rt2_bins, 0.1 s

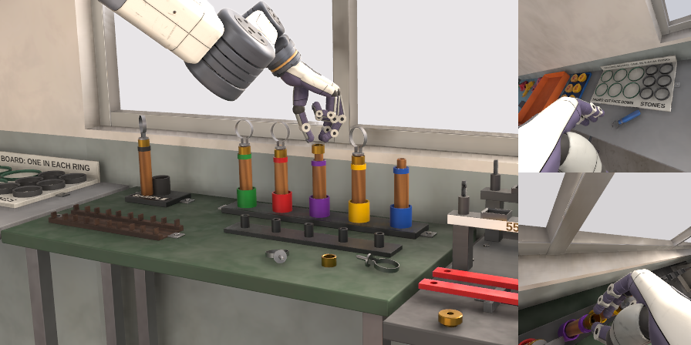R 448 -702 963, 0 0 -100, -9 -100 0, 10, tips 15 33 124, 24 57 126, 6 60 125, -10 40 66, -21 39 60. L 610 -5 1147, 0 0 -100, -100 0 0, 96, tips 15 12 123, 21 -106 124, 4 -106 125, -13 -107 122, -28 -104 102. Base. Camera -955 -277 1220, 95 -21 -22, -23 -97 -3

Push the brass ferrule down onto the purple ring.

0 128 128 128 128 128 128 239 128 128 128 128 128 128 128 128 128 128 128 128 128 128 128 128 128 128 128 128 128 0 128 128 128 128 128 128 128 128 128 128 128 128 128 128 128 128 128 128
